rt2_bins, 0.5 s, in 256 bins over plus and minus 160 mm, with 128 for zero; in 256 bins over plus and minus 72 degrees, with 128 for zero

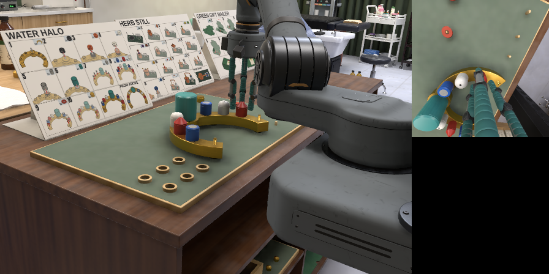R 510 -388 84, 0 0 -100, -50 -87 0, 42. Base. Camera -75 668 426, 52 -78 -35, -82 -57 4

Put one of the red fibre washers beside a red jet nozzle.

0 163 134 158 128 128 128 153 128 128 128
